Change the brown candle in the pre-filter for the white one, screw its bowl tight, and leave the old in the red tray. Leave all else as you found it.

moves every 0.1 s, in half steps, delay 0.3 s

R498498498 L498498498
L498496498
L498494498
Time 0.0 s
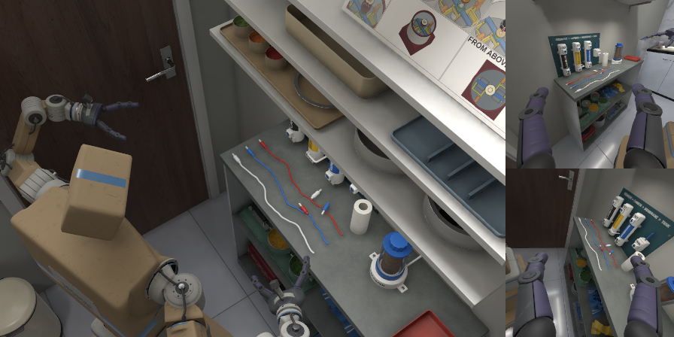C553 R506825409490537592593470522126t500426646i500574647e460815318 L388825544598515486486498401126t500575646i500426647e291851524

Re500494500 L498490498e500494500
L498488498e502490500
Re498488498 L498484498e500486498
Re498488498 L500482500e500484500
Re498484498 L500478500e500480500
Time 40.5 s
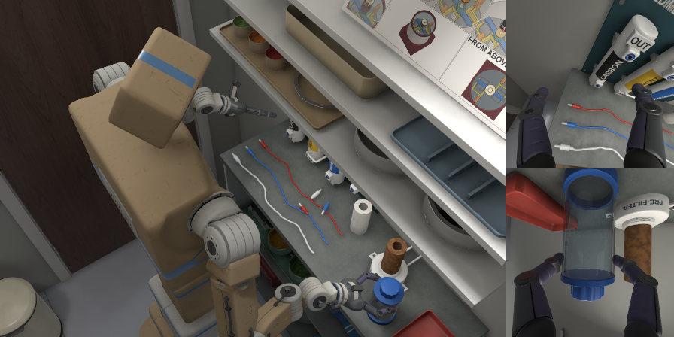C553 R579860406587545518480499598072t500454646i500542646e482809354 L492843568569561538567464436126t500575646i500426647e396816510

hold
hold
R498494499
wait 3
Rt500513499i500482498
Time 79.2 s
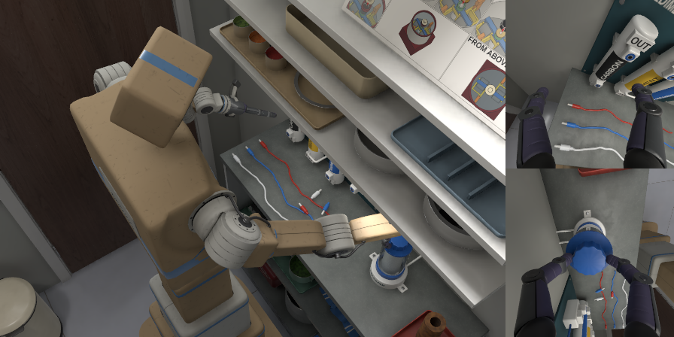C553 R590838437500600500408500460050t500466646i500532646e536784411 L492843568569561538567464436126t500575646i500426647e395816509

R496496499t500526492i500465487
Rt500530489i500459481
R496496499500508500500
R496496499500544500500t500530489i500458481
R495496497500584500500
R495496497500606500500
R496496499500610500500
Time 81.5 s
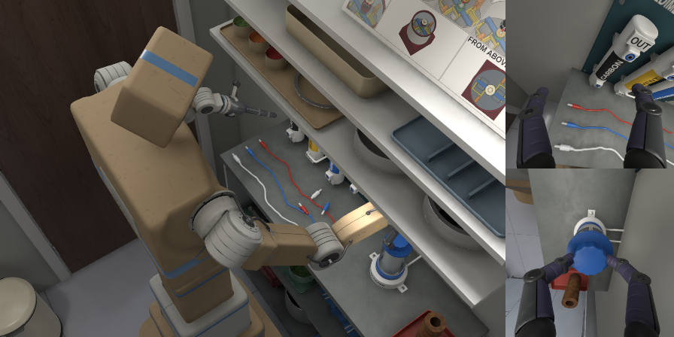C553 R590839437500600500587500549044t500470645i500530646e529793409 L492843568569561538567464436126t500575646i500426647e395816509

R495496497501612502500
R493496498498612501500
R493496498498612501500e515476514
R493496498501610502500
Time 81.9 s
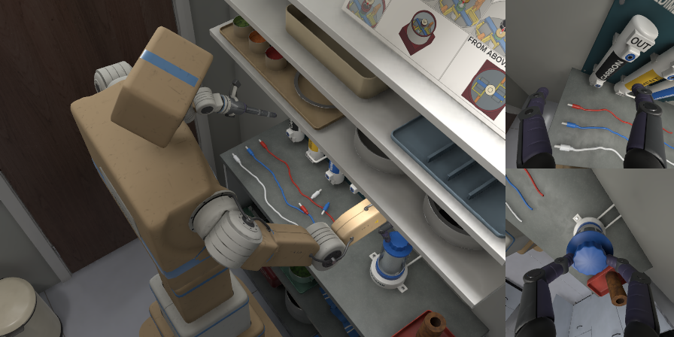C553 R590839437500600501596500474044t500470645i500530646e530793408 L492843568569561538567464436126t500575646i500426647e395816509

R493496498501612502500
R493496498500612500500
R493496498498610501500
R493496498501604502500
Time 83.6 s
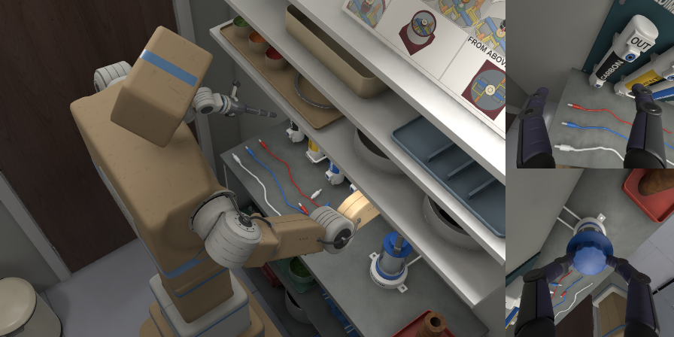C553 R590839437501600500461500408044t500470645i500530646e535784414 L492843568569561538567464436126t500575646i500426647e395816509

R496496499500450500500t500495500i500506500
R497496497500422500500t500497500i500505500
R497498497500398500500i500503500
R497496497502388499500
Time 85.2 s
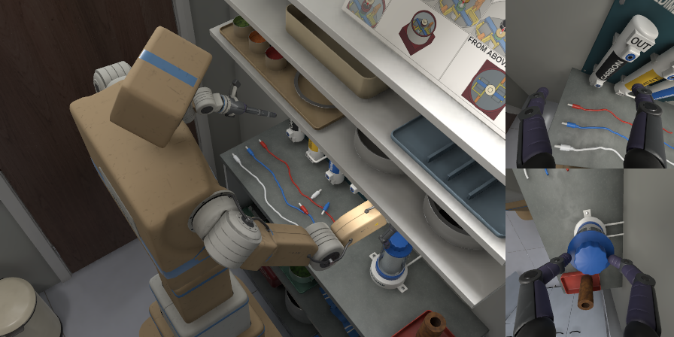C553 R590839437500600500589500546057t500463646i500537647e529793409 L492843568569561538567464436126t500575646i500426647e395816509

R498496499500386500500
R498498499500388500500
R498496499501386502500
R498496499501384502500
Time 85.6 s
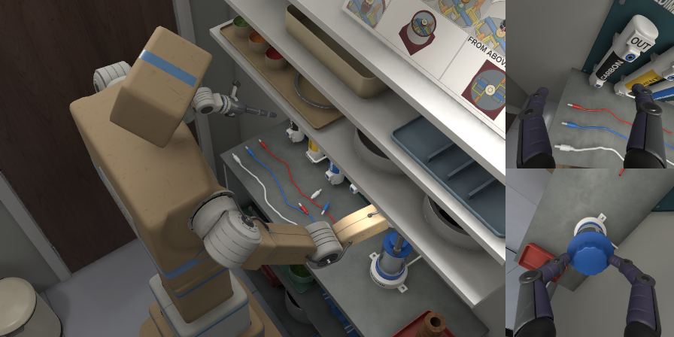C553 R590839437500600500528500596057t500463646i500537647e529793409 L492843568569561538567464436126t500575646i500426647e395816509

R498496499500388500500
R498498499500388500500
R498496499500386500500
R498496499500388500500
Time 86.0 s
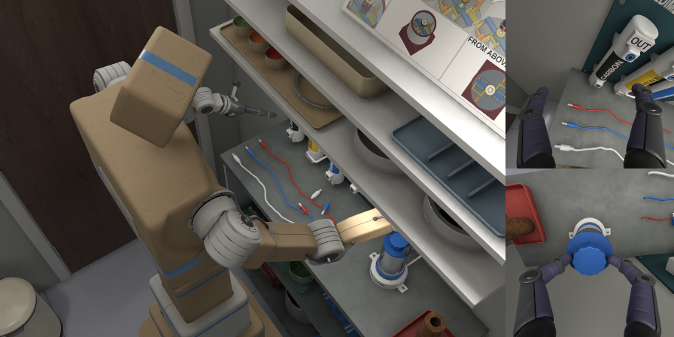C553 R590839437500600500450500586057t500463646i500537647e530792410 L492843568569561538567464436126t500575646i500426647e395816509

R497496497500386500500
R497496497500386500500
R497496497500394500500
R496496499500432500500
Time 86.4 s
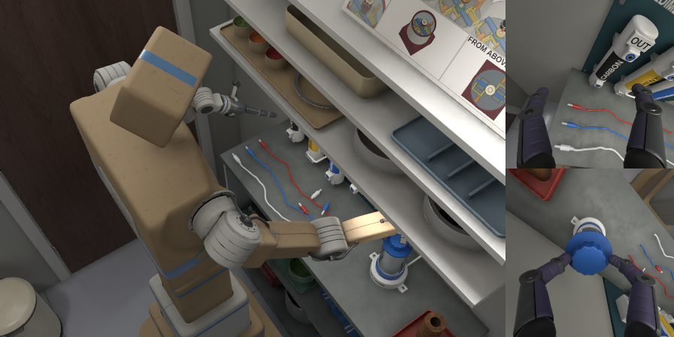C553 R590839437500600499403500523057t500463646i500537647e532789411 L492843568569561538567464436126t500575646i500426647e395816509

R496496499501472502500
hold
hold
hold
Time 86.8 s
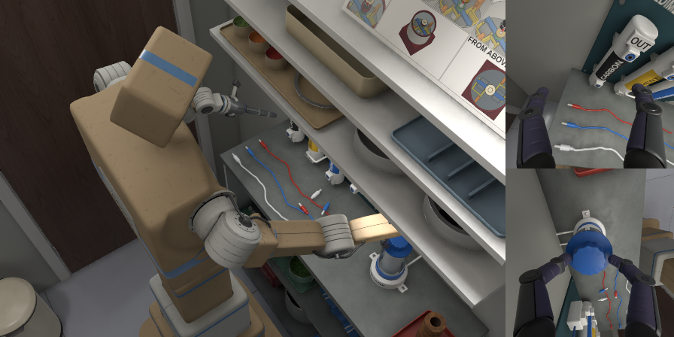C553 R590839437500600500407500464057t500463646i500537647e536785410 L492843568569561538567464436126t500575646i500426647e395816509

hold
hold
R495496497
hold
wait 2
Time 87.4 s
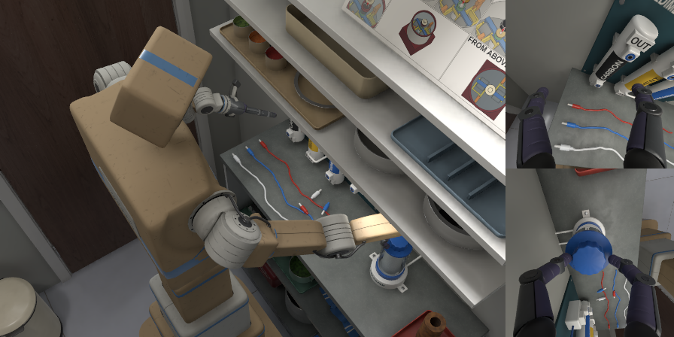C553 R590839437500600500407499463057t500463646i500537647e536784410 L492843568569561538567464436126t500575646i500426647e395816509

Rt500510500i500489500
Rt500507499i500490498
Rt500499500i500496500
Rt500503500i500497500
Rt500515497i500481496
Rt500527492i500465487
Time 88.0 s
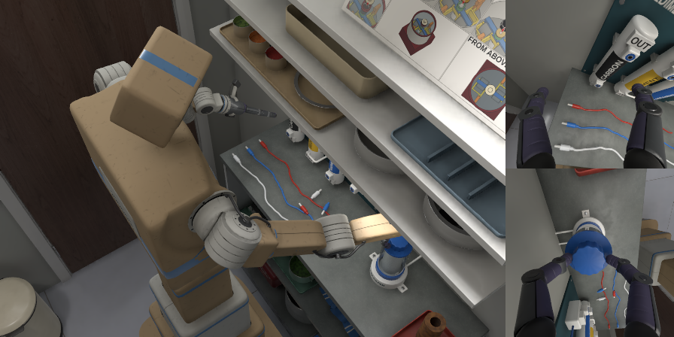C553 R590839437500600500407500463048t500467646i500531646e536784410 L492843568569561538567464436126t500575646i500426647e395816509

Rt500532488i500459481
Rt500531489
R495496497499524498500t500531489i500459481
R495496497499566498500
R495496497500600500500
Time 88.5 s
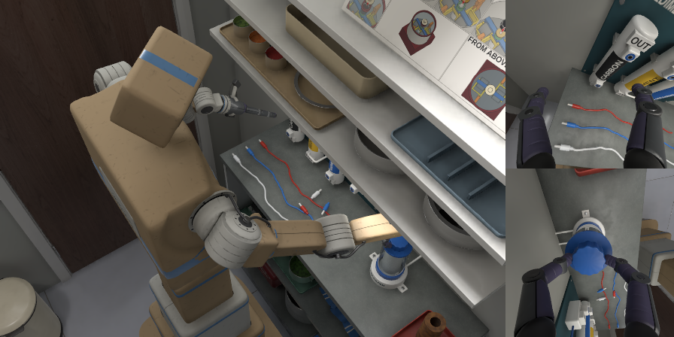C553 R590839437500600500407499463044t500468646i500528646e536784410 L492843568569561538567464436126t500575646i500426647e395816509

R495496497500614500500
R495496497499616498500
R495496497499616498500
R495496497500616500500
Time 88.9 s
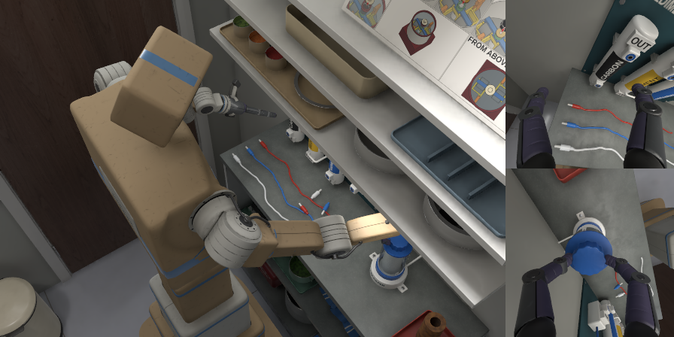C553 R590839437500600500400500501044t500468646i500528646e534787411 L492843568569561538567464436126t500575646i500426647e395816509

R494496495500614500500
R494496495499614498500
R494496495499618498500
R494496495500614500500
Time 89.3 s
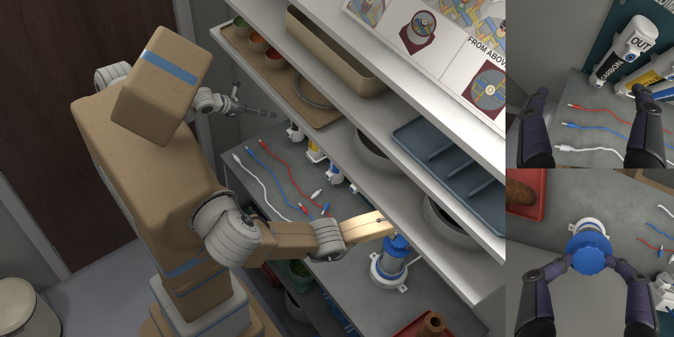C553 R590839437499600500432500574044t500468646i500528646e531791411 L492843568569561538567464436126t500575646i500426647e395816509

R494496495498616501500
R493496496498614501500
R493496496500616500500
R493496498500616500500
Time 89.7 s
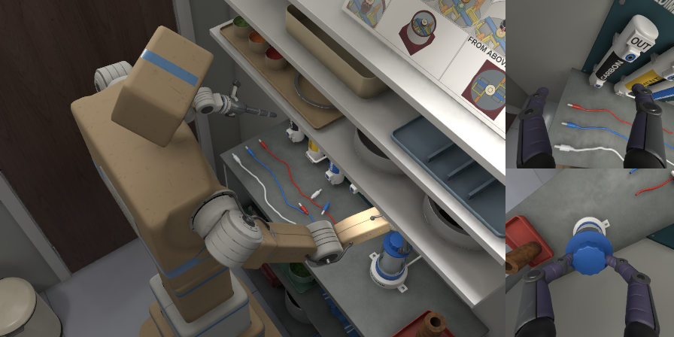C553 R590839437500600501506499600044t500469646i500529646e529793410 L492843568569561538567464436126t500575646i500426647e395816509

R493496498498618501500
R493496498499616502500
R493496498501614502500
R495496497500616500500
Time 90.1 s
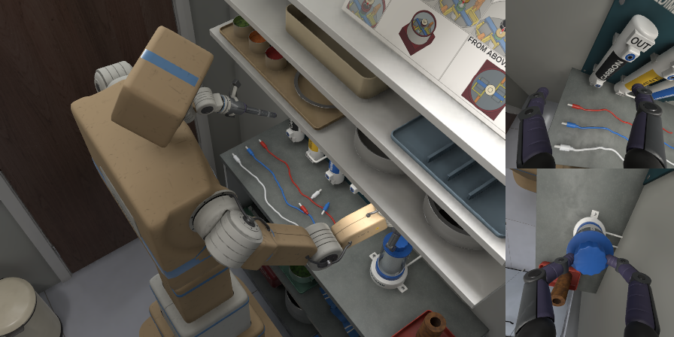C553 R590839437500600501576499565044t500470646i500530646e528794409 L492843568569561538567464436126t500575646i500426647e395816509

R493496498498618501500
R493496498499604502500
R495496497501582502500
R493496498501558502500
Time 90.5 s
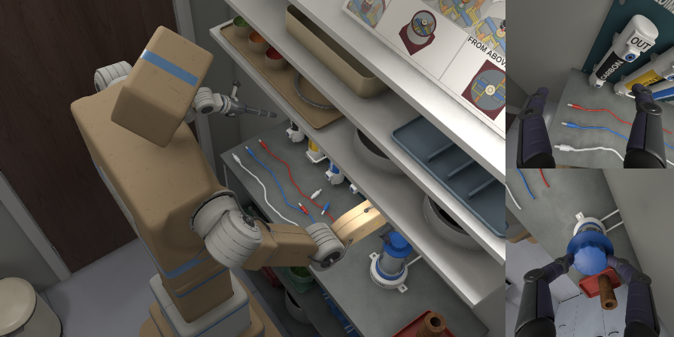C553 R590839437501600501600500490044t500470646i500531646e529793408 L492843568569561538567464436126t500575646i500426647e395816509

R493496498500542500500
R493496498500532500500
R493496496501528502500
R493496498501524502500
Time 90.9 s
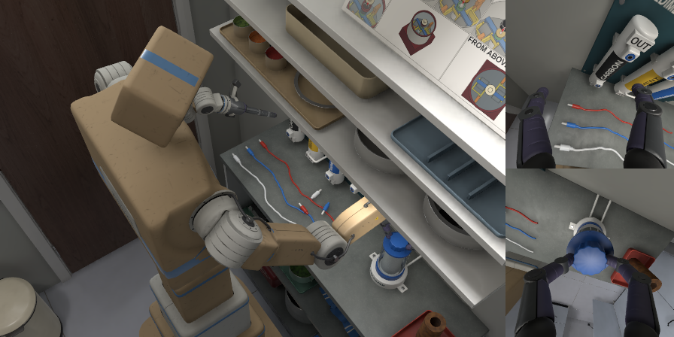C553 R590839437501600500575500433044t500470646i500531646e531792409 L492843568569561538567464436126t500575646i500426647e395816509

R493496498499520502500t500528489i500456479
R493496496501514502500
R493496498501512502500
R496496499500498500500
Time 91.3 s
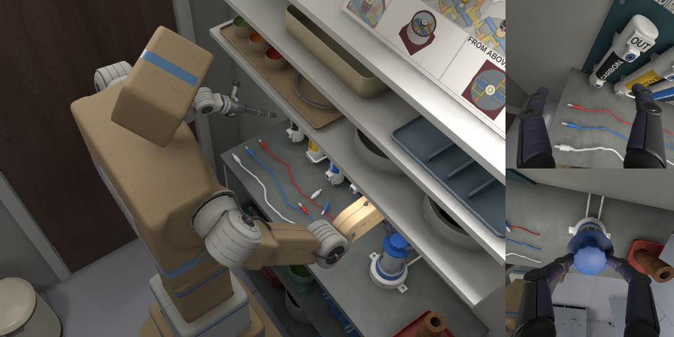C553 R590839437501600500564500423044t500470646i500530646e531791409 L492843568569561538567464436126t500575646i500426647e395816509

Ri500457480
hold
hold
hold
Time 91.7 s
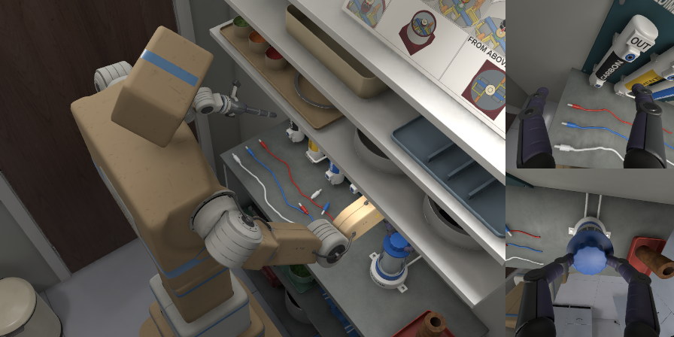C553 R590839437500600500562499421044t500470646i500530646e531791409 L492843568569561538567464436126t500575646i500426647e395816509

R496496499500502500500t500517495i500472491
R496496499500498500500t500503499i500495499
R496496499500494500500t500498500i500501500
R496496499500494500500t500496500i500503500
Rt500492500i500507500
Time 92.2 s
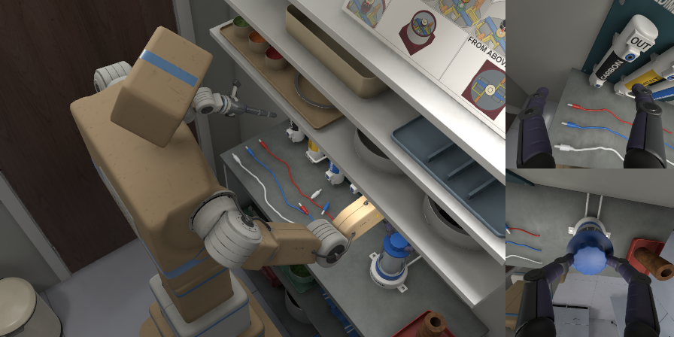C553 R590839437501600500563499422044t500470646i500530646e531791409 L492843568569561538567464436126t500575646i500426647e395816509

R497496497502504499500t500480500i500520500
R495496497503512497500t500483500i500519499
R495494497506518492500t500489500i500512500
R493494496509524487500
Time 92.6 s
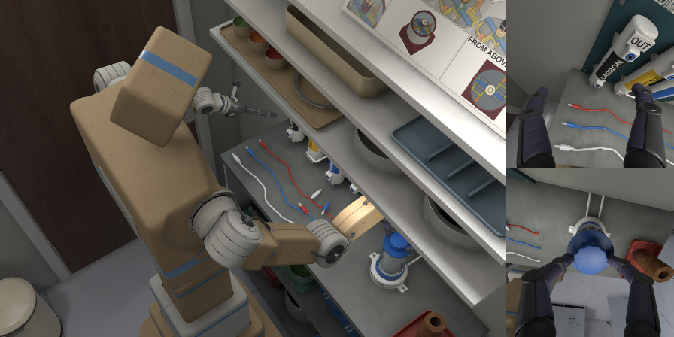C553 R590839437501600499566499425053t500466646i500535646e531791409 L492843568569561538567464436126t500575646i500426647e395816509

R492492494512526484500
R490492495511528482500i500499500
R487490491511528482500
R468484485514520477500
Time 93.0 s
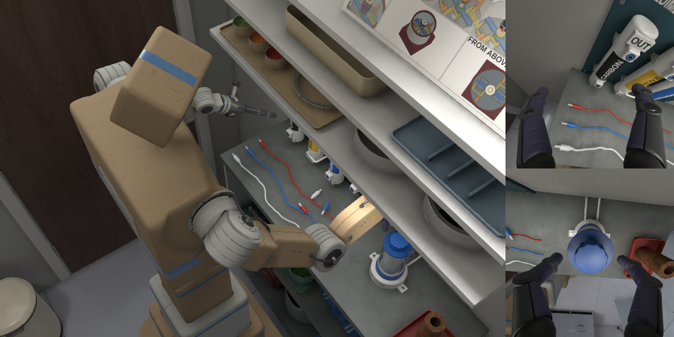C553 R589839437506600503556499417086t500449646i500551646e529794407 L492843568569561538567464436126t500575646i500426647e395816509

R446476475515508473500
R422472463514502471500
R412474458513500473500
R410480458511498480500
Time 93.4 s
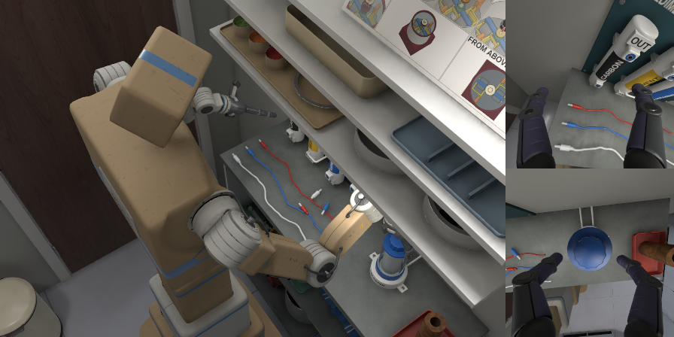C553 R587837436521597510540500409085t500449646i500551646e524801399 L492843568569561538567463436126t500575646i500426647e395816509

R421486466507498488500
R437490473504500493500
R454494480503500495500
R476496491
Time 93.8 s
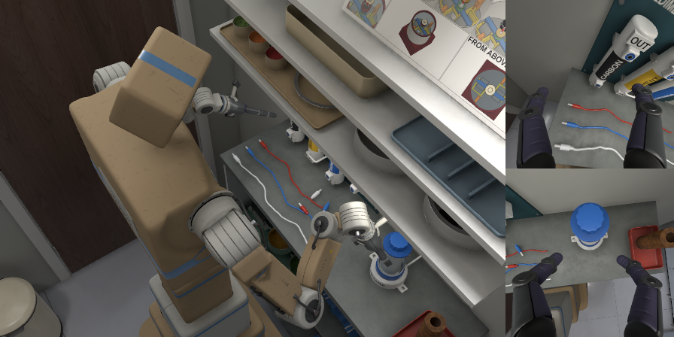C553 R571832428539590518540501408085t500449646i500551646e515807375 L492843568569561538567463436126t500575646i500426647e395816509

R488496495
hold
hold
hold
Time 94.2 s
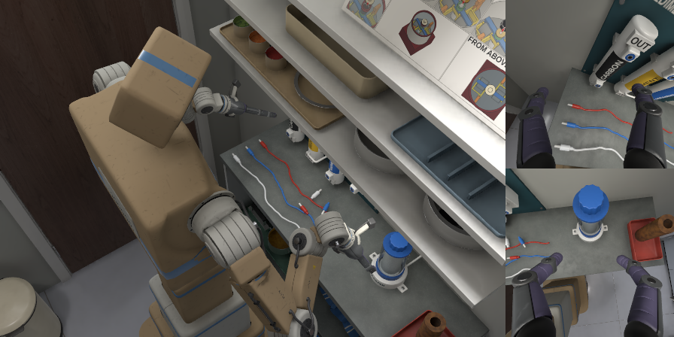C553 R561831424543588521540502408085t500449646i500551646e511806363 L492843568569561538567464436126t500575646i500426647e396816509

hold
R500498500
hold
R500498500
hold
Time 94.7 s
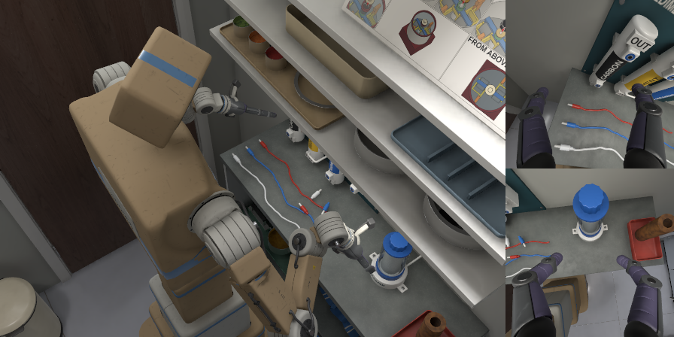C553 R561831424543588520540501408085t500449646i500551646e511806363 L492843568569561538567464436126t500575646i500426647e396816509

hold
hold
hold
hold
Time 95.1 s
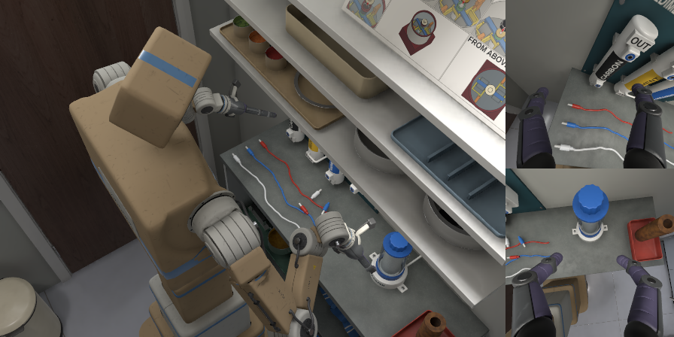C553 R562831424543588520540501408085t500449646i500551646e511806363 L492843568569561538567464436126t500575646i500426647e396816509

hold
hold
hold
hold
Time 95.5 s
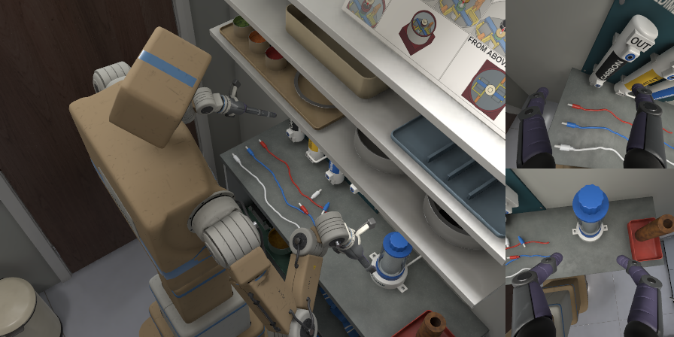C553 R562831424543588520540501408085t500449646i500551646e511806363 L492843568569561538567464436126t500575646i500426647e396816509

done
